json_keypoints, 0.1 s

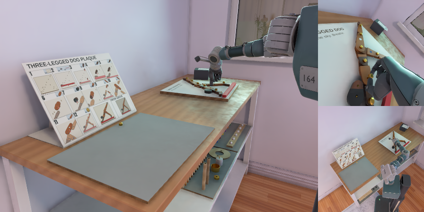R -74 -846 46, 1 -1 -100, -46 -89 0, 3, tips 18 33 106, 19 59 108, 7 45 65, -10 42 58, -22 41 52. Base. Camera 589 415 368, -25 -92 -31, -97 26 0
{"arm": {"points": [-74.9, -845.3, 166.4, -68.7, -835.6, 46.4, -79.5, -856.4, 46.4], "thumb": [18.0, 33.4, 106.0], "index": [18.5, 58.9, 107.8], "middle": [6.6, 44.8, 64.8], "ring": [-9.9, 41.8, 57.6], "little": [-21.6, 41.2, 52.5]}, "base": [0.0, 0.0, 0.000]}

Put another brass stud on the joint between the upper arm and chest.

{"arm": {"points": [-74.5, -844.3, 155.9, -69.1, -836.1, 35.8, -78.4, -853.8, 35.9], "thumb": [18.5, 35.5, 104.7], "index": [19.2, 55.8, 106.1], "middle": [6.6, 44.0, 65.4], "ring": [-10.0, 41.5, 57.6], "little": [-20.8, 40.6, 52.8]}, "base": [-0.1, 0.1, 0.000]}
